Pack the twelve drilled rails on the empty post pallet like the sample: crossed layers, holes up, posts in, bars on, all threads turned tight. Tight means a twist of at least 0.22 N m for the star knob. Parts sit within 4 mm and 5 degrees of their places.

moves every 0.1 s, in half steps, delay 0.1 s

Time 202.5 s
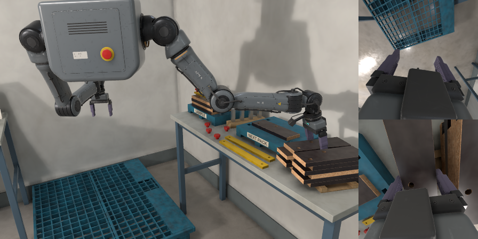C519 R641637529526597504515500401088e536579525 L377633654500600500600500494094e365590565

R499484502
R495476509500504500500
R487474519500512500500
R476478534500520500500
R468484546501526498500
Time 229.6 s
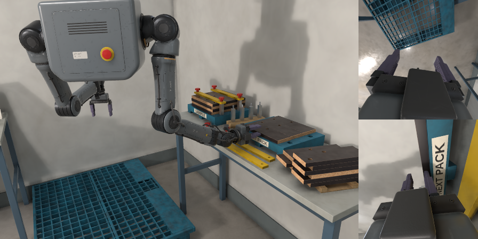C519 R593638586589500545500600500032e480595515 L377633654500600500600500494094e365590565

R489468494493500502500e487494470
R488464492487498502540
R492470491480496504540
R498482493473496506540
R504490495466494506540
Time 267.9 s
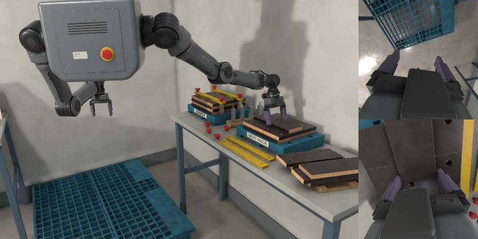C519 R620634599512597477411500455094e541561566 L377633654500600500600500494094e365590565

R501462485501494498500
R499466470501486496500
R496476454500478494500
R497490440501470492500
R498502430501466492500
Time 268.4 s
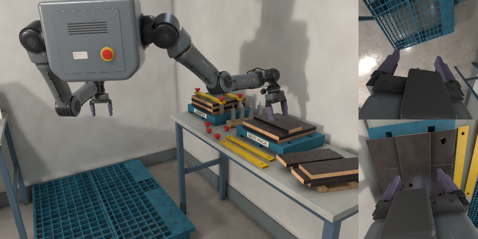C519 R620627590520596481420505441094e537573551 L377633654500600500600500494094e365590565

R498506423499464491500
R498506423499464489500
R498508425499464491500
R498510425496464492500
R498510423496464492500
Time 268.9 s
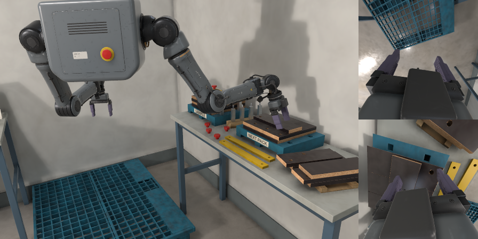C519 R619628569534594490446510417094e525586532 L377633654500600500600500494094e365590565

R498512423496464494500
R498514423494464494500
R498514425493464496500
R498518425494464498500
R498520425494464500500
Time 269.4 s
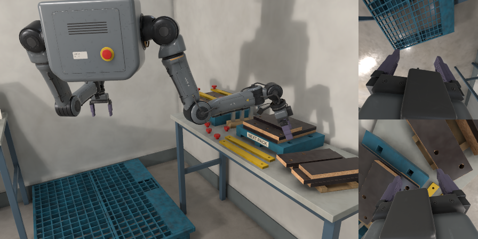C519 R619632548540592498479507403094e510592528 L377633654500600500600500494094e365590565

R496520425492464499500
R497520427493464502500
R497520434495468503500
R498516444495474503500
R496512461495482503500
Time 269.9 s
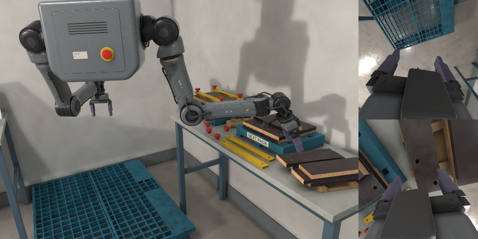C519 R618638529538592505510502401094e507593532 L377633654500600500600500494094e365590565

R498508476497490501500
hold
R501500498
R500500500500500500500
hold
R502500501
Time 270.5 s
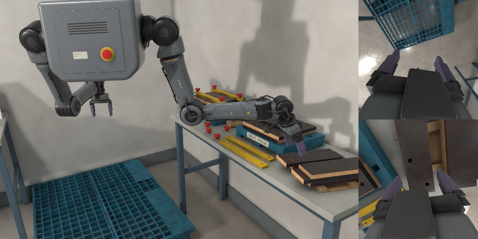C519 R618639526537593506515500401094e507593532 L377633654500600500600500494094e365590565

R510502501499500502500
R520506503499500504500
R537512504497500508500
R551520505498500512500
R555522506498500512500
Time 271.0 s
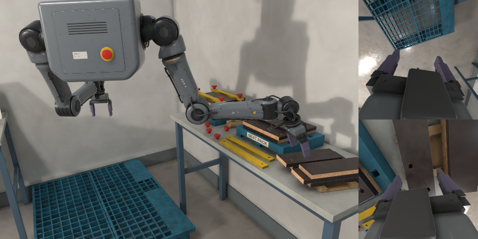C519 R625642526531595505515500401094e518589529 L377633654500600500600500494094e365590565

R549522506499500510500
R532524505500500506500
R518524502499500504500
R506524502
R502520501
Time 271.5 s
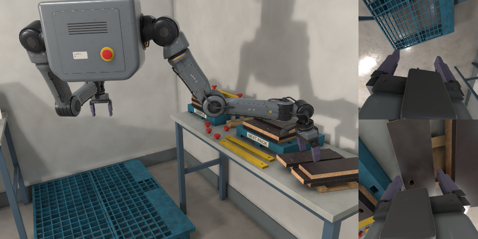C519 R633648528525597504515500401094e529583528 L377633654500600500600500494094e365590565

R500514500
R500508500
R500504500
hold
hold
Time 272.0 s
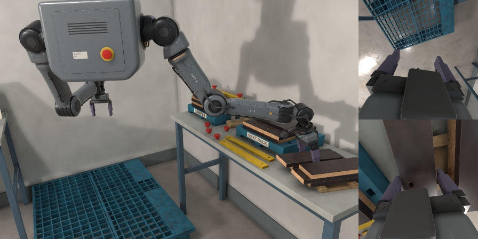C519 R633651528526597504515500401094e530583528 L377633654500600500600500494094e365590565

R500500500500500500484
hold
hold
hold
R500498500500500500490
R500492500500500500490
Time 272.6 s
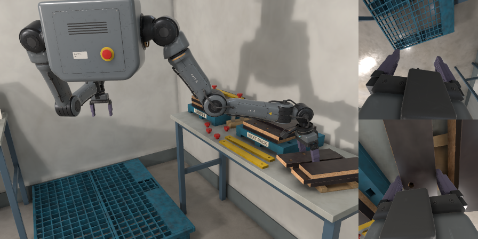C519 R633651528526597504515500401088e530583528 L377633654500600500600500494094e365590565

R500480500500500500490
R503460499
R502446501
R499434502500502500500
R498430506500504500500
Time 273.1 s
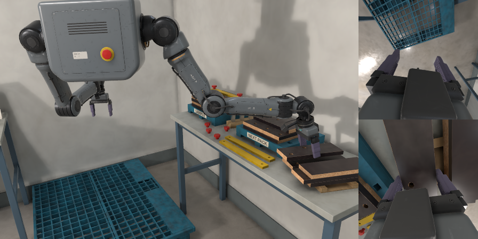C519 R633639528526597503514500401088e528584528 L377633654500600500600500494094e365590565

R492440516500510500500
R483454530500516500500
R472470545500526500500
R467482554501534498500
R463490559501536498500
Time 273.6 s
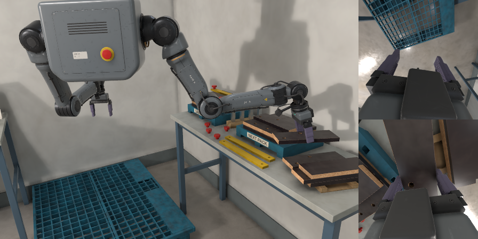C519 R627628537527596498494500400088e523587528 L377633654500600500600500494094e365590565

R463492559500536500500
R462492563500536500500
R464494564501538498500
R464498562500538500500
R462498561500536500500
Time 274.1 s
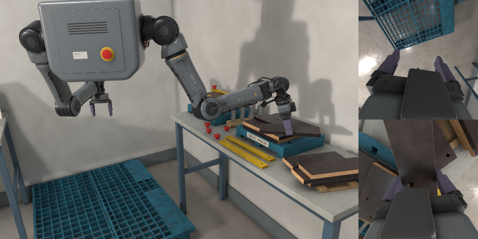C519 R616627554525596488458500409088e522587525 L377633654500600500600500494094e365590565

R462500563500536500500
R462502563502536501500
R464504564502538501500
R464504564502538501500
R464508564501536503500
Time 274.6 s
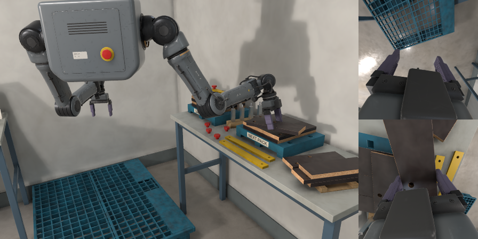C519 R606628572519596481429500430088e528584527 L377633654500600500600500494094e365590565

R464508564501536503500
R466508558500532500500
R471508549500528500500
R480506535502520501500
R490500522502512501500
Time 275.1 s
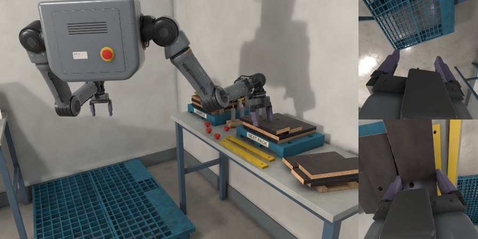C519 R597631586513596477412500453088e531582537 L377633654500600500600500494094e365590565

R495500509
hold
hold
hold
R502502501
R502506501
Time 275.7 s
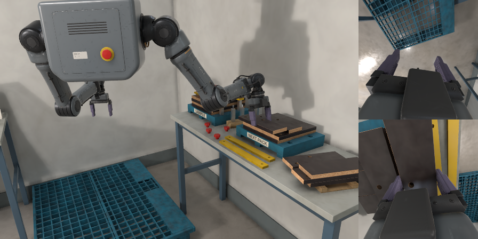C519 R596631587512597477411500455088e531582538 L377633654500600500600500494094e365590565

R499510502
R499514502
R506514502
R511512504
R523504512
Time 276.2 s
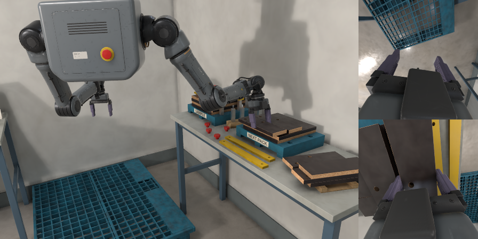C519 R597635587512597477411500455088e530582540 L377633654500600500600500494094e365590565

R534500518
R549496525
R556496529
R557496530
R557496530
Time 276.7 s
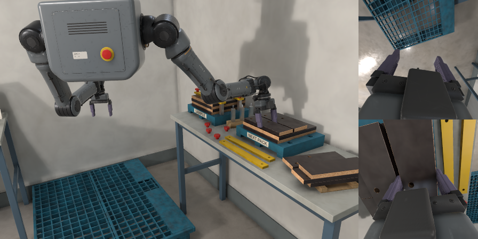C519 R609636593511597477411500455088e535574555 L377633654500600500600500494094e365590565

R551496525
R542496520
R525498513
R515500507
hold
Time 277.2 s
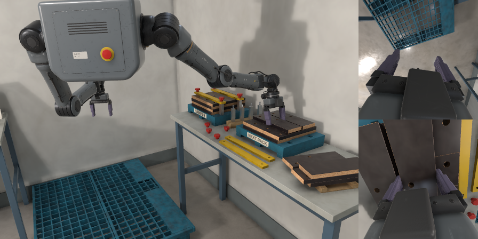C519 R619636599512597477411500455088e541563565 L377633654500600500600500494094e365590565

R504500501500500500510
R502500501
hold
hold
hold
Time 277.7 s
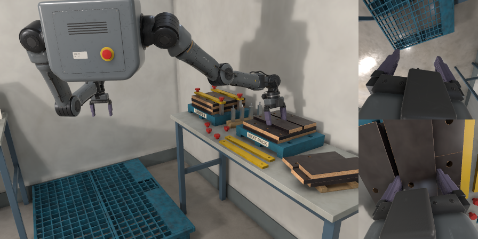C519 R620636599512597477411500455094e541562565 L377633654500600500600500494094e365590565

R500492500
R501482498
R501472492500498500500
R502464482501494498500
R505468460499486497500
